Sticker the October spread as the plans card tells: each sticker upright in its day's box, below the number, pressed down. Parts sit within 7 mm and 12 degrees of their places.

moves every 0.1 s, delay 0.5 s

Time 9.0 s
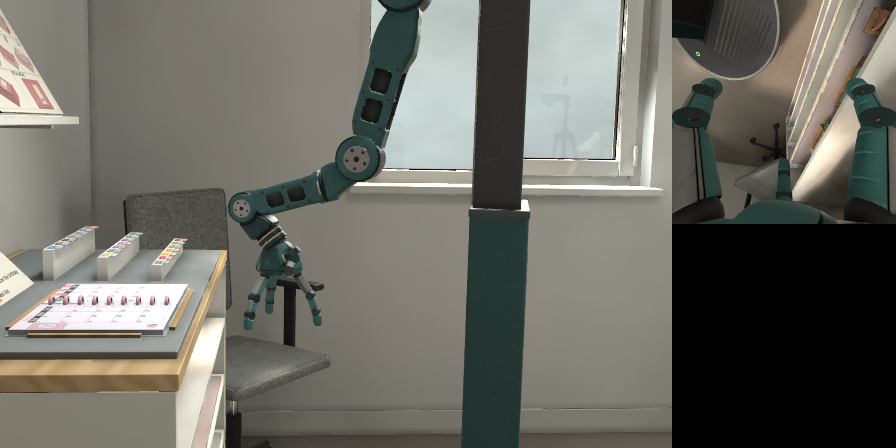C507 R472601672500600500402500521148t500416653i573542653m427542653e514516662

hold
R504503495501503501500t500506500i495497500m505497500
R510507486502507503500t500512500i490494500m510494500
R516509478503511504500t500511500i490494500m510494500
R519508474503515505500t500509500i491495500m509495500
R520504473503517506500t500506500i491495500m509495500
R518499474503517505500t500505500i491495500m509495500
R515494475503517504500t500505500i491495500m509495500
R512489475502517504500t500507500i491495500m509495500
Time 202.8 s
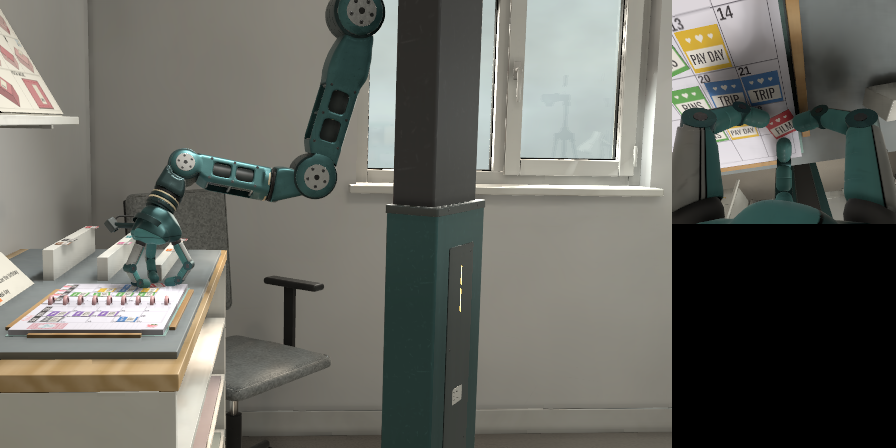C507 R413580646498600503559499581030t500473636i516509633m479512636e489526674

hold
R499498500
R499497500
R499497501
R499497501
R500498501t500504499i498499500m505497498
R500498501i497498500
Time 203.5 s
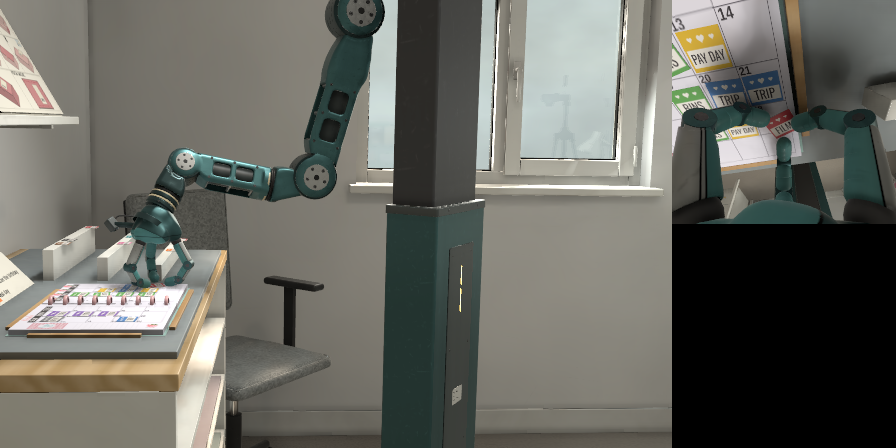C507 R413580646499600503559498581029t500474636i516509633m479512636e489526674

R500499501t500502502i499500503m500500503
Rt500503502i499500503m500500504
Rt500504502
Rt500501500i499499500m501500500
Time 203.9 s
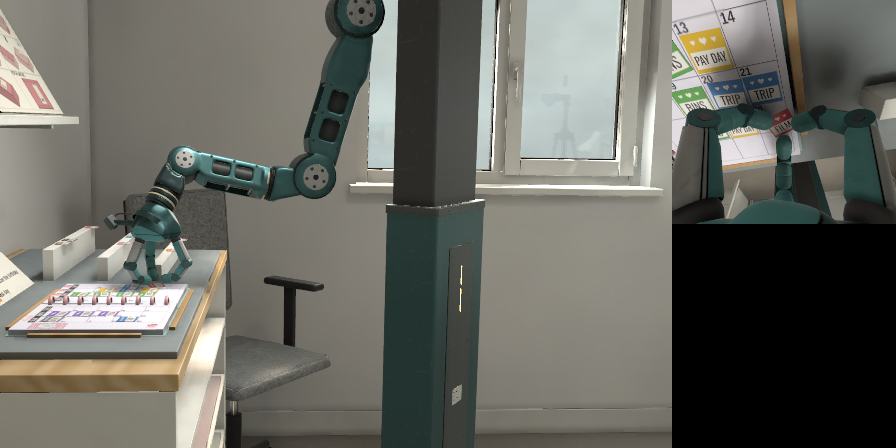C507 R413579646499600503559499581021t500478634i515509633m485509633e488526674

Rt500501500i500500501m501500500
Rt500499500i502501500m499501500
R499499503500499502500t500494500i507504500m494504500
R498498508499497504500t500490500i510506500m490506500
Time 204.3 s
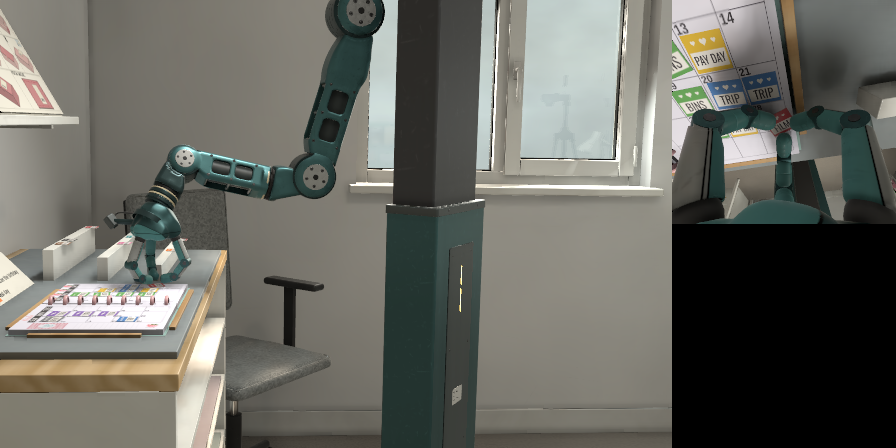C507 R413579647499600503559498581017t500482636i514508636m486508636e488526674

R497498511499496506500
R497498512499495506500m495503500
R498500509499496505500
R498502506499498503500
R499502503
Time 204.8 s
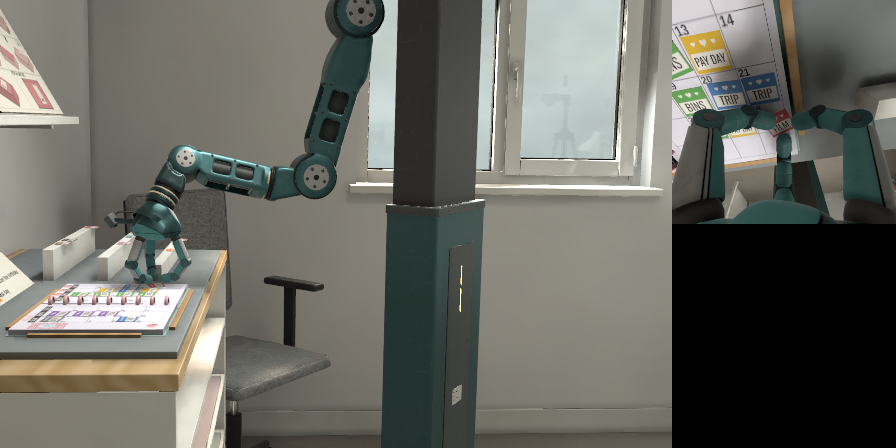C507 R413578648496600502558501582028t500477636i519511636m481511636e490527675

hold
hold
R500502500
R500504499
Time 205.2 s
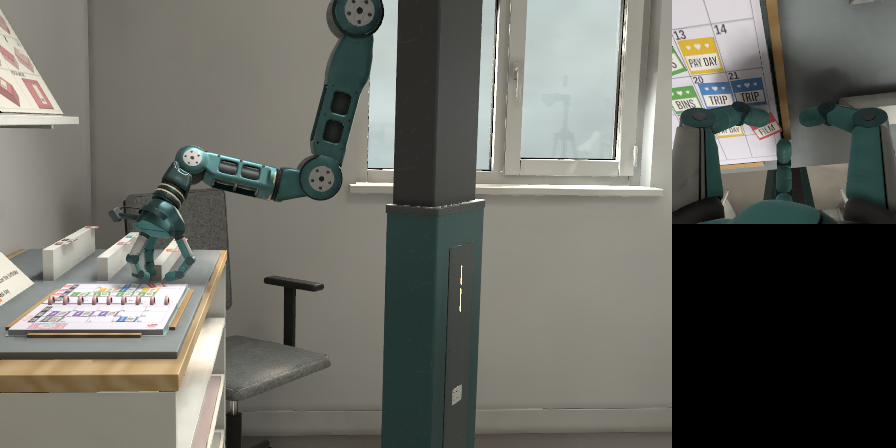C507 R411578652488599500553506585039t500473636i524514637m476514636e492527676

R499504499
R498503500
R498501500
R498500500
R497500500
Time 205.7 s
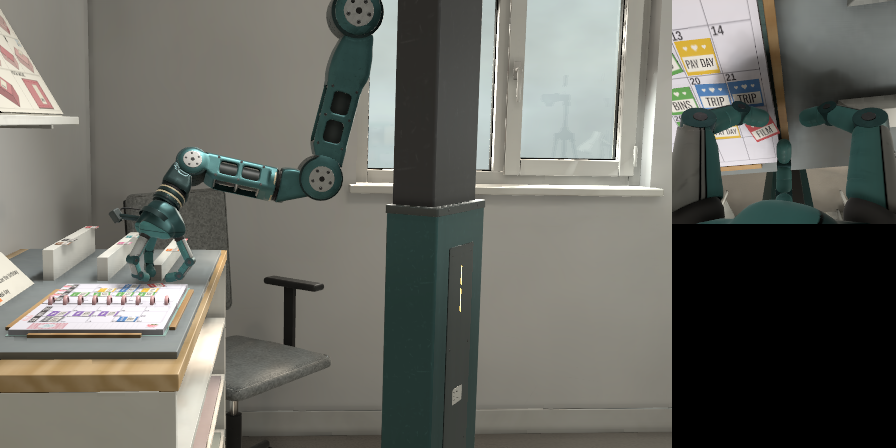C507 R411579652488599500553506585039t500473636i524514637m476514636e492527676

R496500500
hold
R498500499
hold
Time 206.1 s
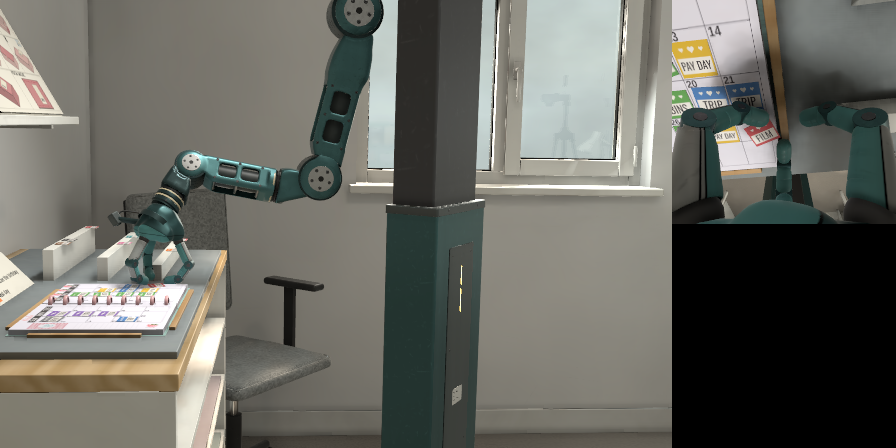C507 R411580652488599500553506585039t500473636i524514637m476514636e492527676

R500500500
R500500500m501499500
hold
hold
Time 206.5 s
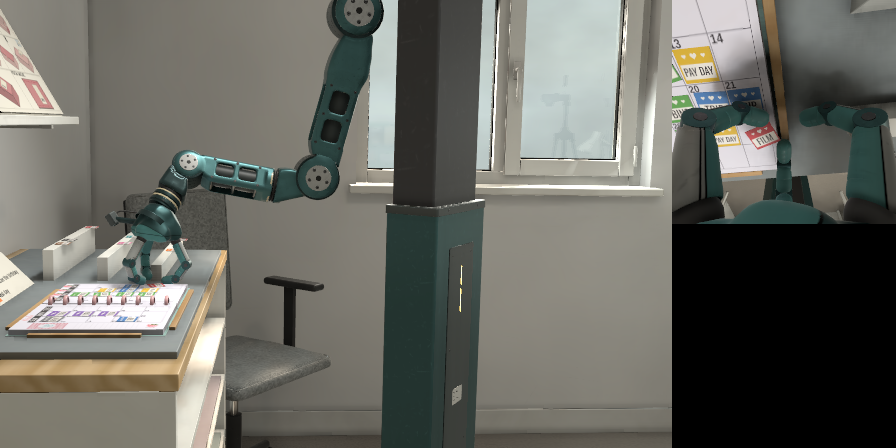C507 R409580652488599500553506585039t500473636i524514637m476514636e491527676

R500499500
hold
R499499500
R499498499
hold
R500498499
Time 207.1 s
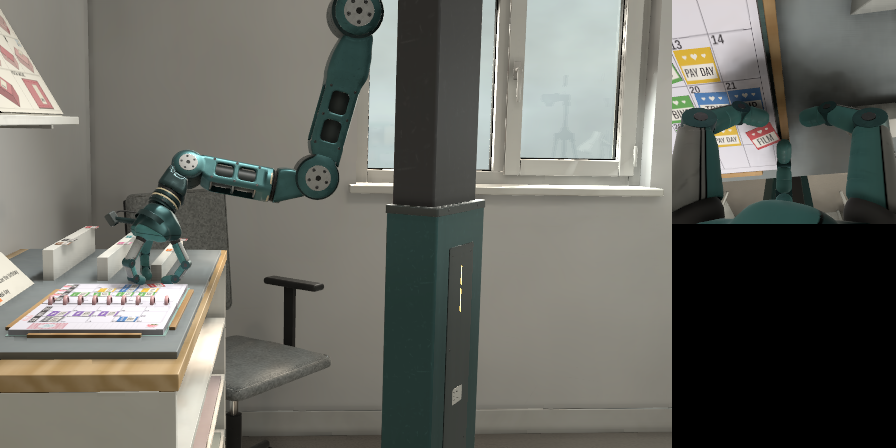C507 R409580652488599500553506585039t500473636i524514637m476514636e491527676

R500498499
R500498498
hold
hold
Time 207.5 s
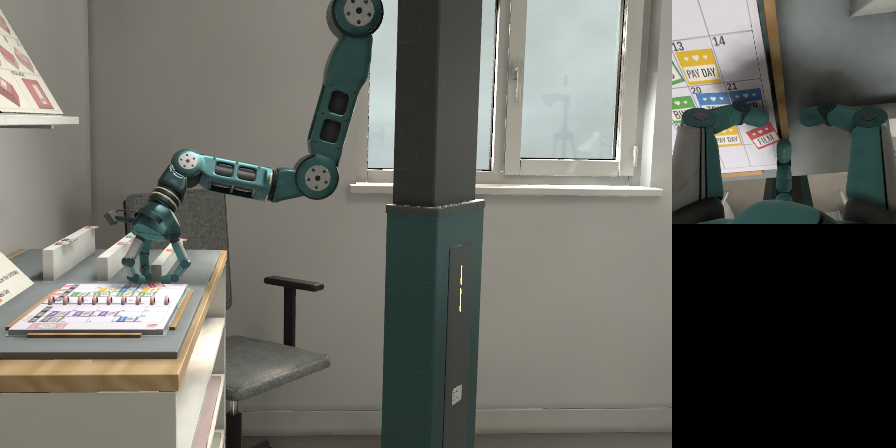C507 R409580652488599501553506585039t500473636i524514637m476514637e490527676

R500499500
Rm502499499
hold
R501499500501500501500
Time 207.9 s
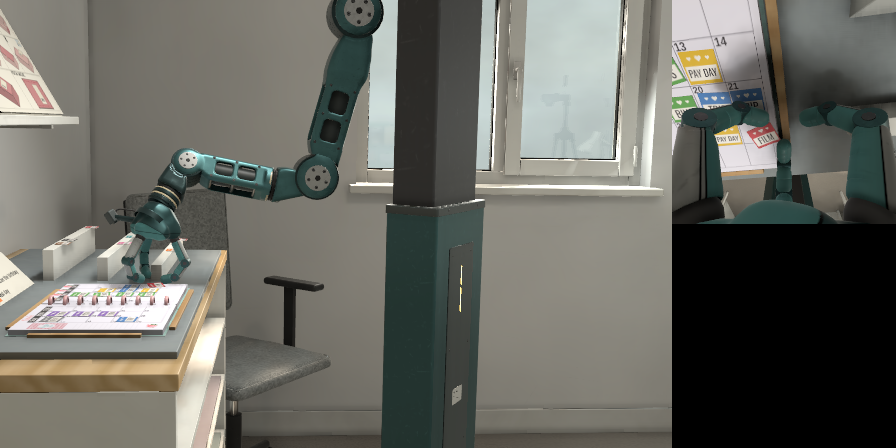C507 R409579652488599500553506585039t500473636i524514637m476514637e490527676

R501498499502500501500m502499498
R501498499502501501500m502499498
R500498499502502501500
R501498499502503501500
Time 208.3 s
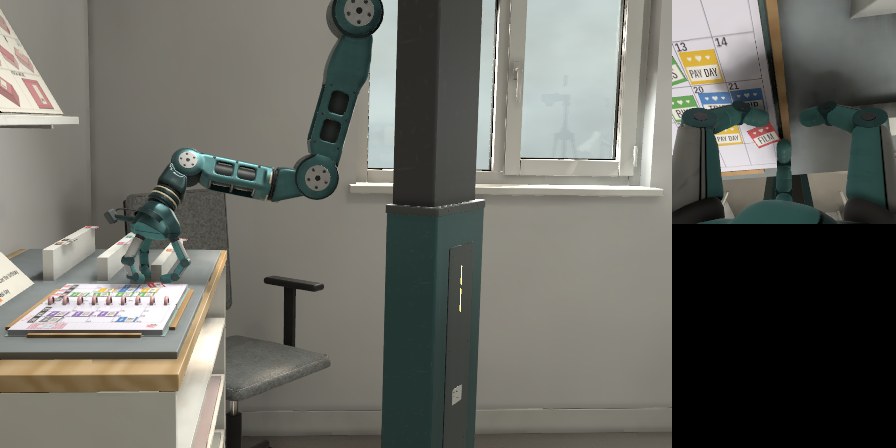C507 R409579652488599500553506585039t500473636i524514637m476514637e490527676

R500498499502503502500
R500499499503503502500
R501499499
R501499499501502500500
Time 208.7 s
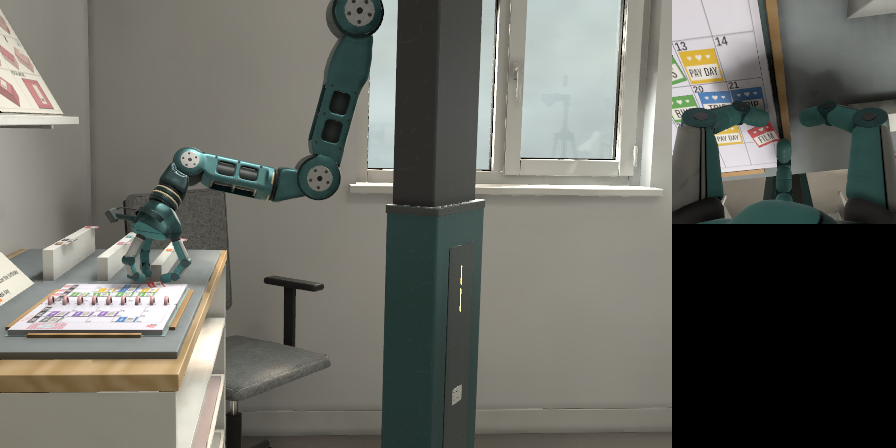C507 R409579651486599504554504584039t500473636i524514637m476514636e491527675

R500500499
hold
hold
R500500499505501502500
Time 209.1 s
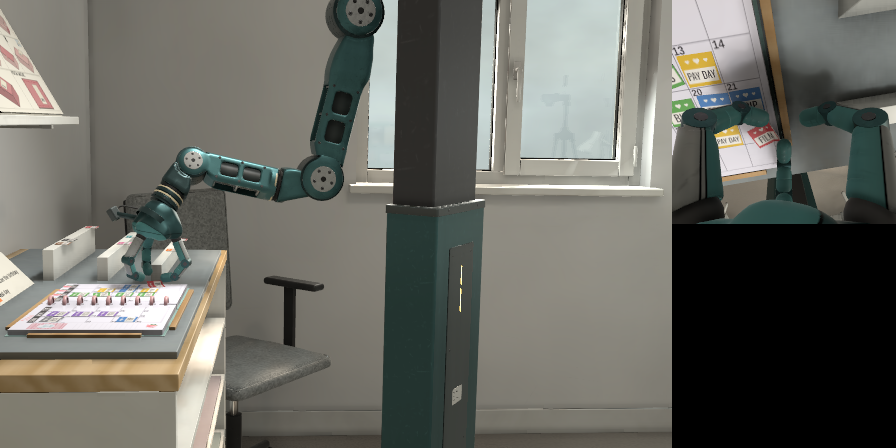C507 R409578651484598508557503582038t500473636i524514637m476514636e493527675

R501499499509502503500m501499500
R501499499511502504500
R501500499511502504500
R501500499510502503500
R500500499509501503500
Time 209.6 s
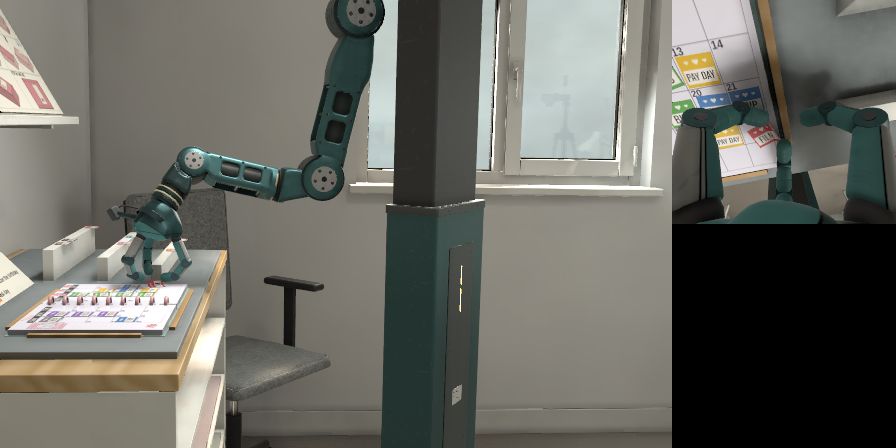C507 R409578651484598509558502581038t500473636i524514637m477514636e493527675

R500500499507501502500
R500500498505500501500m499500500
R500501498503500500500
hold
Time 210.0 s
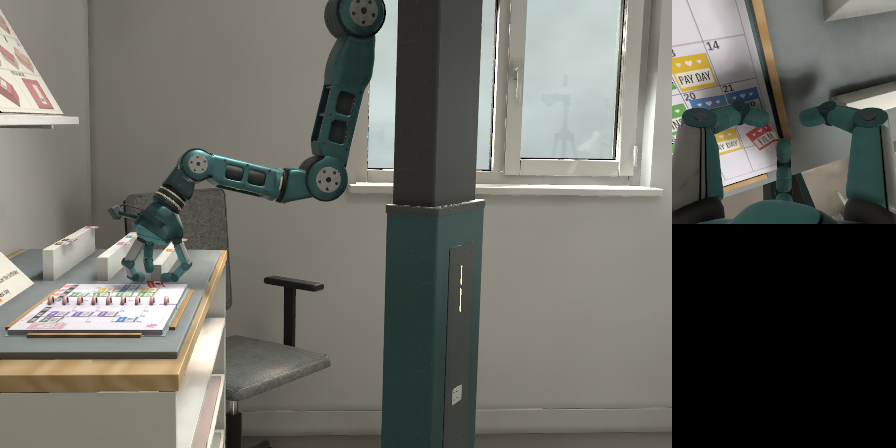C507 R410577652480595525561492579038t500473636i524514637m477513636e494528673

R501502499500500499500m499500501
R501502498
R501502498501500498500
Rm498501501
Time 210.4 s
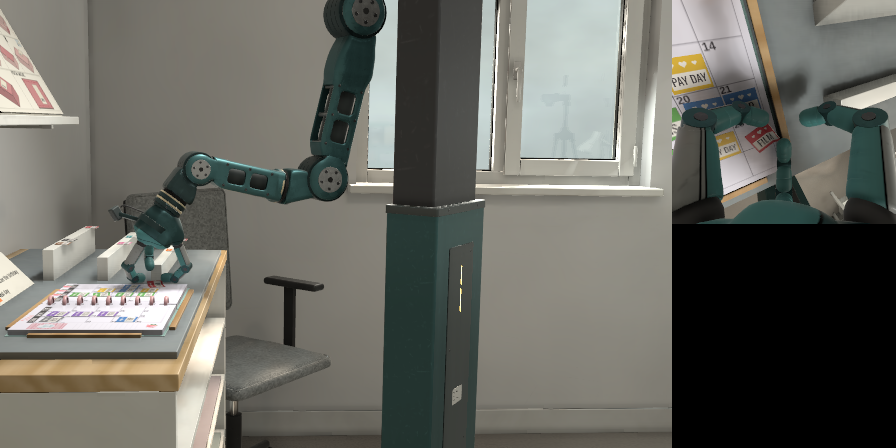C507 R410577651478591534561486578038t500473636i524514637m477513636e494527672

hold
Rm497502501
hold
hold
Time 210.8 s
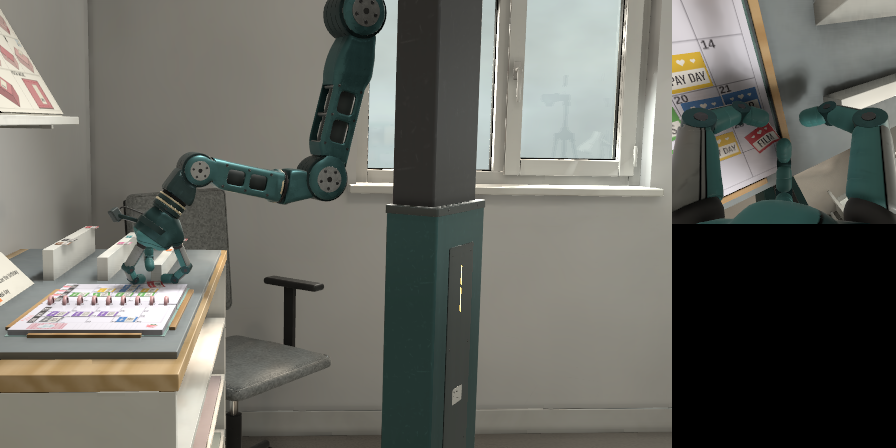C507 R410578651479591535561485578037t500473636i524514637m478513636e493527671

R500500498498501498500
R500501498498500495500m497502501
R500501499498500494500m498501501
R500501500497500494500m501500500
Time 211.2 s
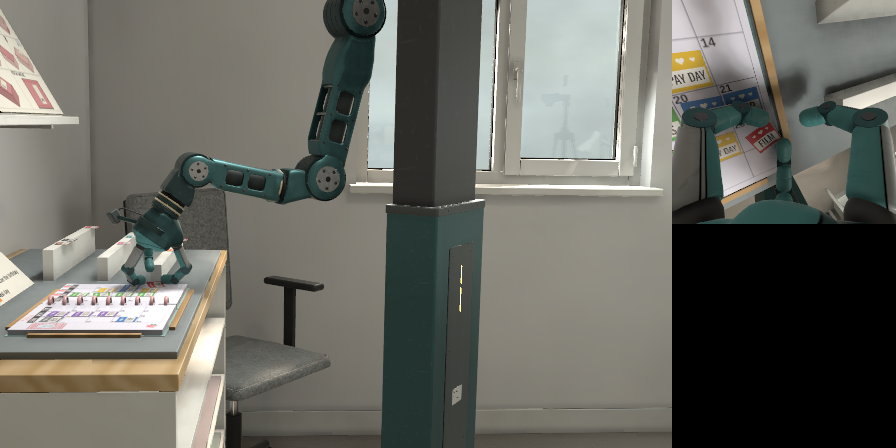C507 R410578651479591536561483578038t500473636i524514637m477513636e493527671

R499500501497500494500
R499501501498500495500
R500501500499500497500
hold
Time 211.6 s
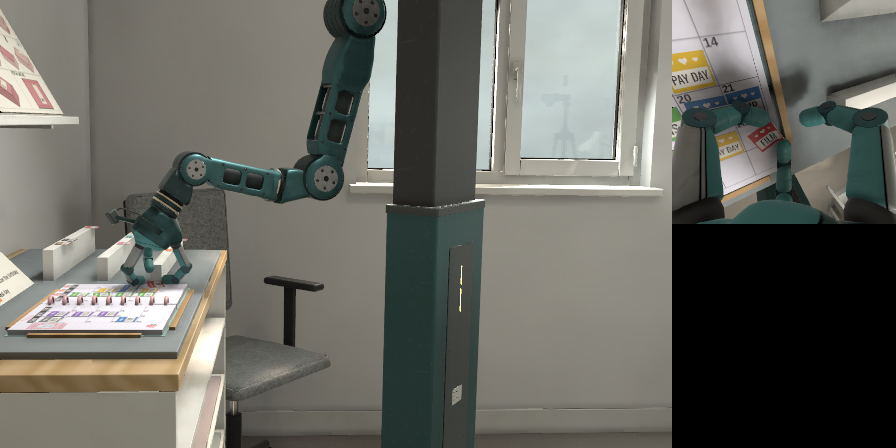C507 R410578650484593534560482578040t500473636i524514637m475514637e490527671

hold
Rt500502500i498499500m502499499
Rt500502499i497498498m503498498
Rt500501500i498499500m502499500
